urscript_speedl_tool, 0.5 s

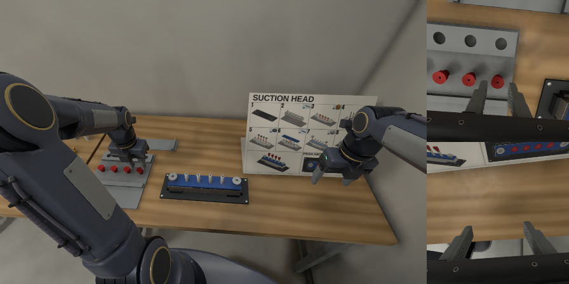R 338 491 294, 0 100 0, 100 0 -6, 79. L -275 581 411, 0 100 0, 100 0 -7, 32. Base. Camera 632, 0 74 67, 100 0 0

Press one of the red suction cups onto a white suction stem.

speedl(in_tool([0.000, 0.000, 0.000, 0.00, 0.00, 0.00]), a=5) # right
rq_move(71) # right
speedl(in_tool([0.000, -0.001, 0.066, 0.00, 0.00, 0.00]), a=5) # left
rq_move(180) # left
set_base([0.000, 0.000, 0.000])
